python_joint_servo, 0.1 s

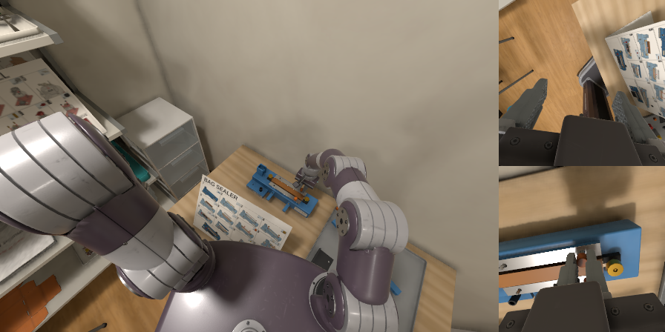R joints -6 49 47 46 0 38 32, 527 -142 100, 0 0 -100, -44 -90 0, 15. L joints 63 -13 22 123 0 48 -35, 172 411 391, 0 1 -100, 48 -88 0, 94. Torso joints 797. Base. Camera 14 18 905, 59 13 -80, 22 -97 0
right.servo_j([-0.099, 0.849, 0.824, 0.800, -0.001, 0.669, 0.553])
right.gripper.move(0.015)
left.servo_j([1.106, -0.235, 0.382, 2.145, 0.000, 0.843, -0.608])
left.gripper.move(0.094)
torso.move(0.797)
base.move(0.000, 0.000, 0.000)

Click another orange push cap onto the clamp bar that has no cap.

right.servo_j([-0.100, 0.883, 0.816, 0.781, -0.001, 0.659, 0.554])
right.gripper.move(0.000)
